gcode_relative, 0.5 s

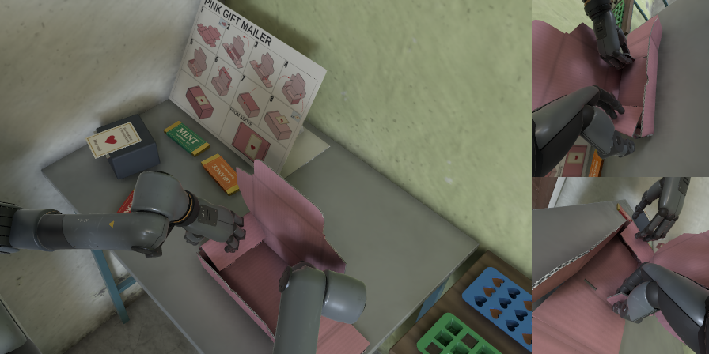R 559 -155 24, 24 -2 -97, 5 100 -1, 0, tips 17 40 123, 24 53 125, 6 53 123, -13 53 121. L 491 42 86, 11 32 -94, -72 68 15, 51, tips 17 -13 124, 27 -80 125, 6 -81 124, -16 -81 121. Base. Camera 138 -507 1024, 44 49 -75, 74 -68 0

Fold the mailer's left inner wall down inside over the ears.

T2 G91 G1 X-10.9 Y-7.9 Z-3.1 A2.7 B-8.1 C17.5 S51.8
